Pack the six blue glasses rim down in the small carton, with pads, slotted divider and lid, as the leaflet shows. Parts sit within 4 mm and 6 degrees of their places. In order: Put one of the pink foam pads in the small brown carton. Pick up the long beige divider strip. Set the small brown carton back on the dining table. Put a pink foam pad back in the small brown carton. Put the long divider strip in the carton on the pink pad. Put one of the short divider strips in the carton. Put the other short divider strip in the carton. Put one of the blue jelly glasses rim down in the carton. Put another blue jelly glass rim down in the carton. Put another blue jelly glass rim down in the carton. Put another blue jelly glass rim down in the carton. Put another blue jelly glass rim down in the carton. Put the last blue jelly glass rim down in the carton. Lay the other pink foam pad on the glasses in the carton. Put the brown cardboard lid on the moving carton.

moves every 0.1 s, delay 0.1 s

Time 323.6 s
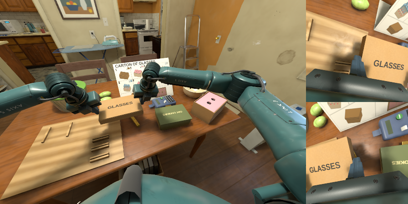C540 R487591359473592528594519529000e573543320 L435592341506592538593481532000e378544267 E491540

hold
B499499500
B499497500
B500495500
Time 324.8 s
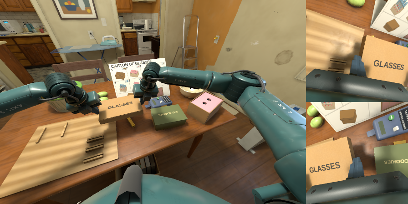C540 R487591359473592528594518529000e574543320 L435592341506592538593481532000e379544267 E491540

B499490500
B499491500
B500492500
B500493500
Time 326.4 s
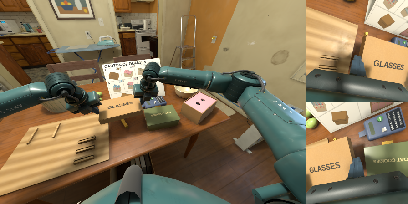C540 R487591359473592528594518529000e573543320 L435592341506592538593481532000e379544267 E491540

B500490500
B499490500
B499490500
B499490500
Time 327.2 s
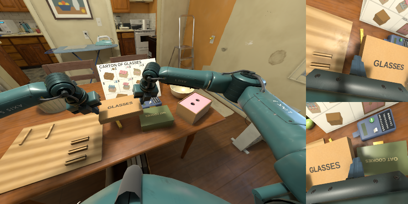C540 R487591359473592528594518529000e573543320 L435592341506592538593481532000e378544267 E491540

B499496500
hold
hold
B500499500
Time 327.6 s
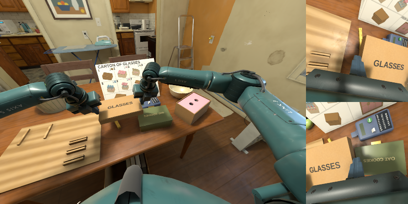C540 R487591359473592528594519529000e573543320 L435592341506592538593481532000e378544267 E491540

B500497500
B500495500
B500493500
B499492500
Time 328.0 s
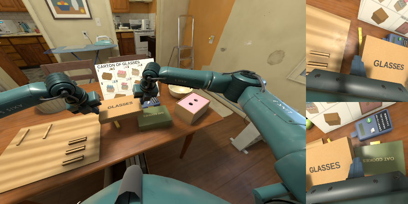C540 R487591359473592528594518529000e573543320 L435592341506592538593481531000e378544267 E491540

B499491500
B499491500
B500490500
B500490500
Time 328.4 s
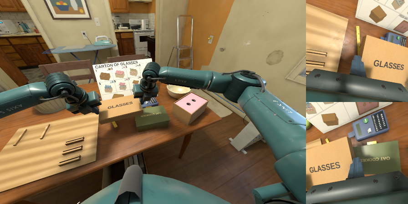C540 R487591359473592528594518529000e573543320 L435592341506592538593481532000e378544267 E491540

B499490500
B499490500
B499490500
B500491499
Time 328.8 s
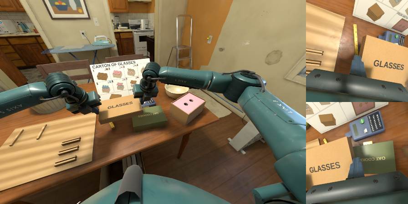C540 R487591359473592528594518529000e573543320 L435592341506592538593481532000e379544267 E491540

B500493499
B499494500
B499495500
hold
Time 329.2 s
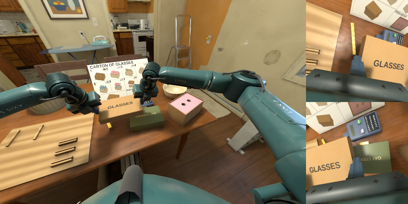C540 R487591359473592527594518529000e573543320 L435592341506592538593481532000e379544267 E491540

B500499500
B500499500
B500498500
B500496500
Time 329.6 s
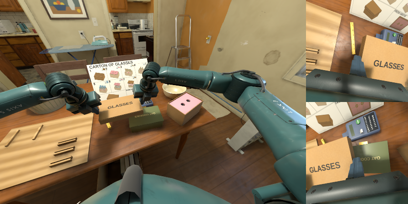C540 R487591359473592528594518529000e573543320 L435592341506592538593481532000e379544267 E491540

B500495500
B500493500
B499492500
B499491500
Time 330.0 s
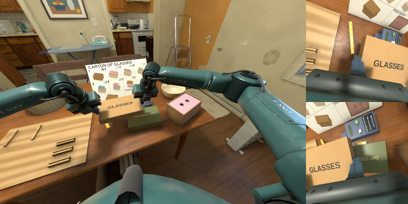C540 R487591359473592528594518529000e573543320 L435592341506592538593481532000e379544267 E491540

B499491500
B500490500
B499489500
B499489499
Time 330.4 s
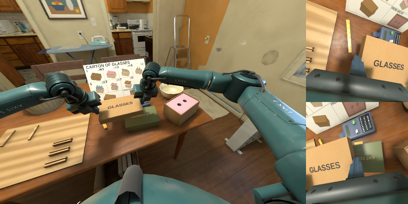C540 R487591359473592528594518529000e573543320 L435592341506592538593481532000e379544267 E491540

B499490499
B500491500
B500492500
B500493500
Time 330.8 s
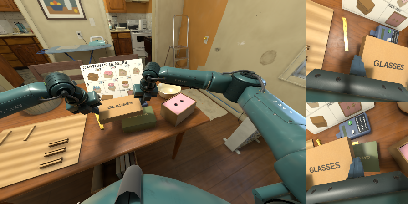C540 R487591359473592528594518529000e573543320 L435592341506592538593481532000e378544267 E491540

B499494500
B499496500
B500497500
hold
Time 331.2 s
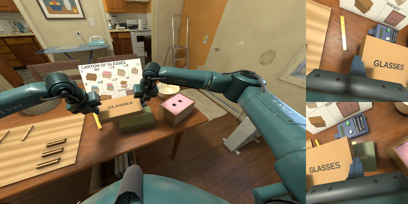C540 R487591359473592528594519529000e573543320 L435592341506592538593481532000e378544267 E491540

hold
B499498500
B499496500
B500494500
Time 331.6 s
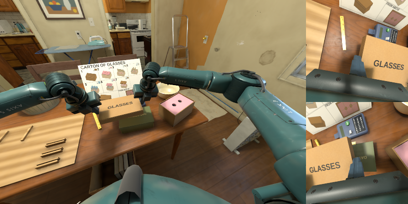C540 R488591359473592528594518529000e573543320 L435592341506592538593481532000e379544267 E491540

B500493500
B499492500
B499491499
B499490499
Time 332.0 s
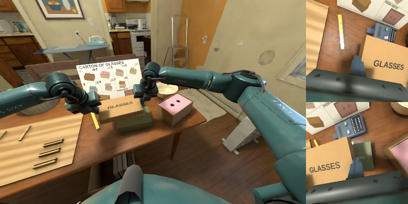C540 R487591359473592527594518529000e573543320 L435592341506592538593481532000e379544267 E491540

B500489500
B500490500
B499490500
B499491500
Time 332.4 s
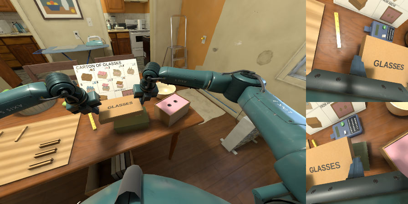C540 R487591359473592528594518529000e573543320 L435592341506592538593481532000e378544267 E491540

B499491500
B500492500
B500493500
B500495500
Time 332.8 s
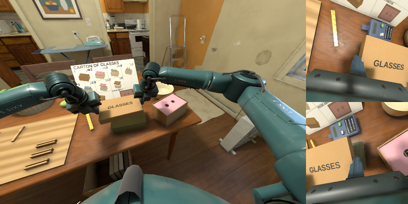C540 R487591359473592528594518529000e573543320 L435592341506592538593481532000e378544267 E491540

B499497500
B499498500
hold
hold
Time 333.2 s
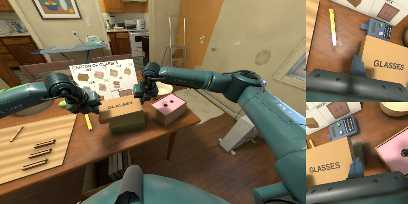C540 R487591359473592528594518529000e573543320 L435592341506592538593481532000e379544267 E491540

hold
R510499503499495503500 L526499500501498498500
R527499509499491503500 L546499500501494499500
R536500512499489503500 L557499500501492499500
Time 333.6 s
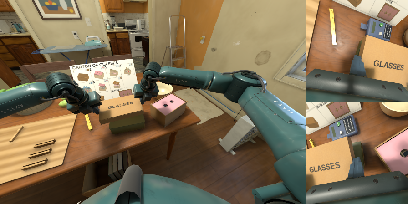C540 R490591359473592527593519531000e576543320 L438592341506592538592480533000e380545269 E491540

R535500511499489502500 L556499500501491498500
R533500511499489502500 L555499499502491498500
R534500511499489502500 L555499500502491498500
R534500511499488502500 L556499501502492498500e544500533
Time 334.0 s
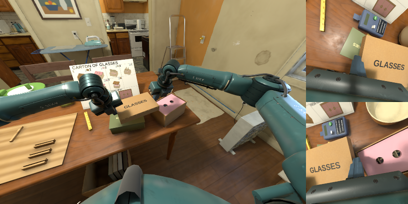C540 R507591366469592523588519544000e588545315 L459592340499592539587481546000e393545284 E491540

R533500511499489502500 L556500501501492498500e545497530
R533501510499489502500 L556499501501492498500e549500527
R531501509499489502500 L553499501502492498500e547500522
R520500505499492502500 L538499501502494498500e535500514
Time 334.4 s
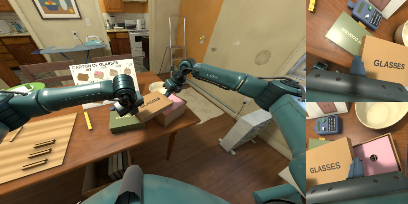C540 R524591372466592518581519556000e597546311 L480592339494592538580482557000e412545297 E491540

R507500500 L521499502
R498499498
L506499502
hold
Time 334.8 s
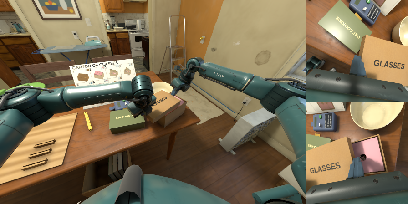C540 R531591374465592516577519561000e600546309 L489593339492592538576481562000e421545300 E491540

hold
L504498503501500498500
hold
R494500496499498502500
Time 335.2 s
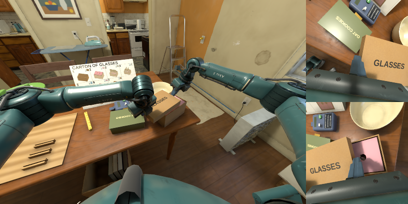C540 R531591374465592516577519561000e599546309 L490593339492592538576481563000e422545300 E491540

hold
hold
R505499507498500499500 L515500514501501496500
R517498518497500497500 L526502525500502494500
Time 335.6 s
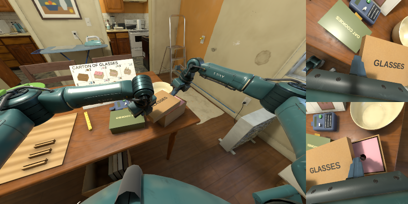C540 R532591375465592516577519561000e600546309 L490593339492592538576481563000e422545301 E491540

R522498523497500496500 L531504531500502493500
R521499522497500496500 L530504530500502492500
R518501520498500496500 L528505527500502493500
R514505516498500497500 L524507523500502494500
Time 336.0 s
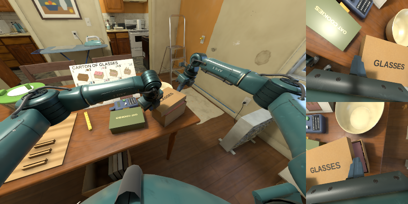C540 R543591385472595514579514560000e595544312 L501595351500593536575477562000e431547303 E491540

R506511508 L517511514
R498515501 L509514507502501497500
R496511499 L507509505
R497505500 L509502505
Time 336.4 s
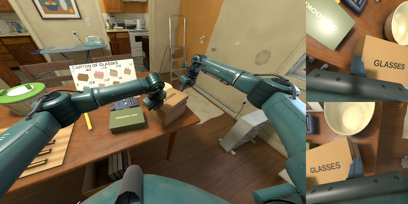C540 R548595390475596513580512559000e591545314 L505601355502594535575475562000e437550303 E491540

R498501497 L510498502
R499501494 L510498500
R498503494499499504500 L509499500502501500500
R497507495500499506500 L508499501503501503500
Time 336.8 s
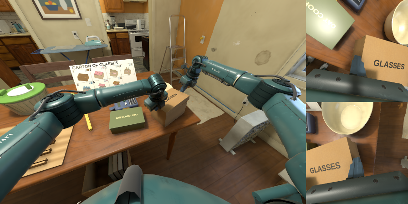C540 R550596390475596514580512559000e592546313 L507601355502594535575475562000e438551303 E491540

R497510496500499508500 L507500501503501504500
R497512496500499509500 L507501501503501505500
R496512496500499507500 L506504502503501503500
R494512496500499504500 L505507502502501501500
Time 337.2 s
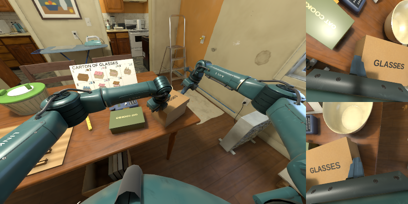C540 R551600389466593516578518560000e596549311 L508602355494593537577480561000e442549303 E491540

R493512496 L504510502
R492512496 L503510502
R492508496 L504506502
R492503496 L504502502
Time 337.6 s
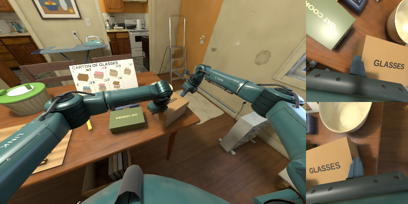C540 R551605389465592517578519559000e596552310 L508606355493592538577481561000e444551303 E491540

hold
hold
R490501493498501502500 L500499504502504498500
R489501490498504502500 L495498505502507498500
R487501488498505502500 L492498506501508498500
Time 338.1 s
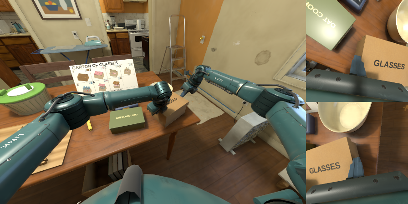C540 R550605389466592518580519558000e598552310 L506607355494592538579481559000e441552303 E491540

R487501488499505502500 L493498506501508498500
R487501488499506502500 L494498506501508498500
R487501488498505502500 L494499506501507498500
R488501491498503502500 L498499505501505498500
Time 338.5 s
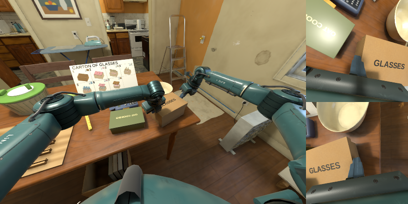C540 R549605386468592521585518550000e600552308 L502607356497592538584481552000e436551303 E491540

L502499503
R490501495 L504499502
hold
hold
hold
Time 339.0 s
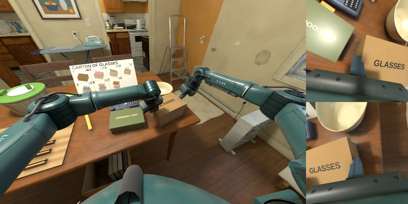C540 R548605385468592522587518547000e601551307 L500607357499592538585481549000e434551303 E491540

hold
R497501499 L498499499
R503499502 L493497495
R511488500 L491487488501501499500
R519475497 L492475481
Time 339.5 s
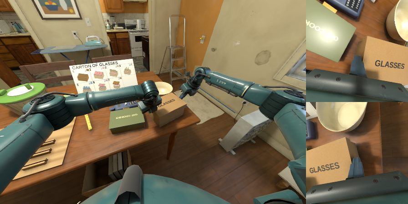C540 R549604385467592521586520548000e601552307 L498606355500592539585480548000e431551302 E491540

R523465493 L495466477
R523462492500500500540 L497463476500500500540
R523461492500500500540 L497462476500500500540
R521463491499500500540 L497464477499500500540
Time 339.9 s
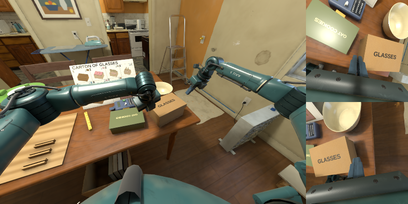C540 R558590382467592521586520548003e607547304 L496591346501592540586479547008e425545301 E491540

R514475494499500500540 L498475484499500501537
R507488498500500500534e504492497 L499487492
R503497500 L500496497
R501498500 L500498499
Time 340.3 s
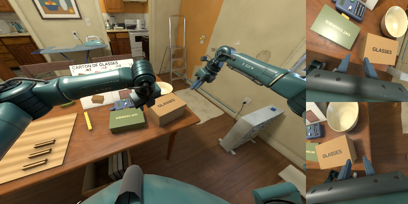C540 R564581380466592521586521547039e611542301 L496582340500592539586479547044e423540301 E491540

hold
hold
R500500500
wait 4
R501500500
hold
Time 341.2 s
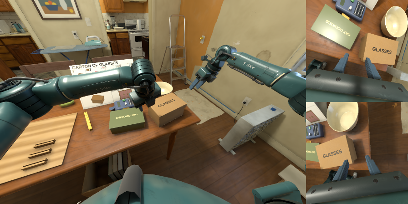C540 R564580380466592521586521547051e611542301 L496581340500592539586480547050e423540301 E491540

hold
hold
hold
hold
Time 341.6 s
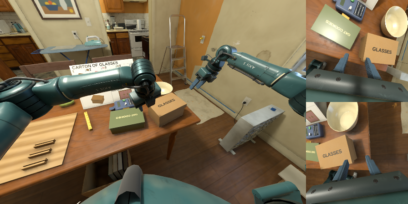C540 R564580380466592521586521547051e611542301 L496581340500592539586480547050e423540301 E491540

hold
hold
hold
hold
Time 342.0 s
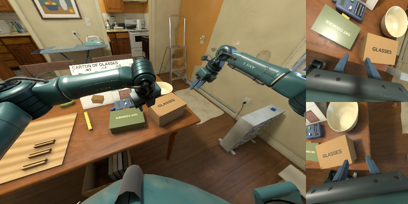C540 R564580380466592521586521547051e611542301 L496581340500592539586480547050e423540301 E491540

done
